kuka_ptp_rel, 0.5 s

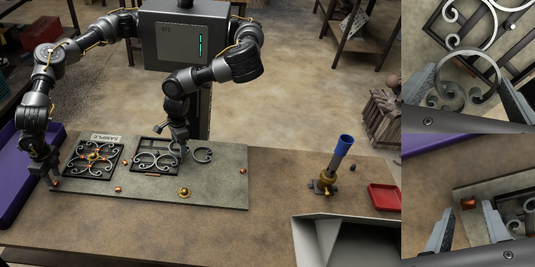R joints 92 26 -116 48 -71 18 24, 656 -378 919, 0 0 -100, -100 -2 0, 38. L joints 104 3 -116 108 -62 6 -44, 446 44 955, 0 0 -100, -84 -55 0, 86. Torso joints 781. Base. Camera 1251 243 1798, -72 -10 -68, -16 99 2

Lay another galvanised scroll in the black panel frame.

R: PTP_REL {A1 -0.20, A2 -0.19, A3 -0.14, A4 -0.46, A5 0.14, A6 0.18, A7 -0.19}
L: PTP_REL {A1 -3.48, A2 -6.12, A3 1.28, A4 -0.41, A5 -0.71, A6 -3.09, A7 17.46}
L: GRIP(75.0)
SET_torso({t1 1.3})
